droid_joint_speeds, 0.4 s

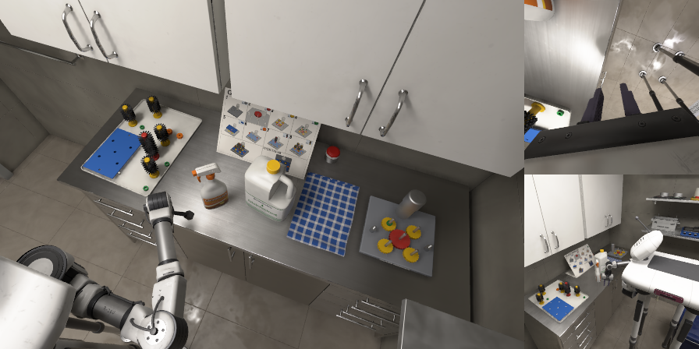R joints 99 102 -85 137 -74 77 97, 539 -127 80, 6 14 -99, -86 -50 -13, 31. Torso joints 680. Base. Camera 240 -567 1124, 51 15 -85, 33 -94 3

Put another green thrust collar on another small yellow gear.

[-0.71, 0.08, -0.12, -0.14, -0.10, -0.05, 0.20, 0.72, 0.000, 0.000, 0.000, 0.000]
